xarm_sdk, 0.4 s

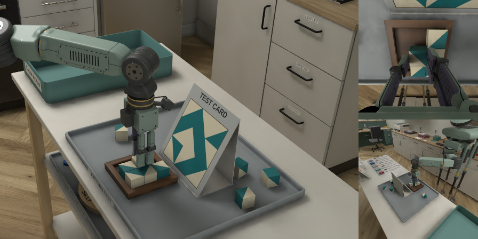R 742 9 76, 0 0 -100, 7 -100 0, 34. Base. Camera 334 -933 828, 40 74 -53, 89 -46 4
arm.set_servo_cartesian([742.5, 9.3, 76.2, -179.8, 0.0, 3.7])
arm.set_gripper_position(242)
base.move(0.0, 0.0, 0.0)

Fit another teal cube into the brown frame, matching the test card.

arm.set_servo_cartesian([742.5, 9.4, 70.2, -179.9, 0.0, 3.7])
arm.set_gripper_position(1)
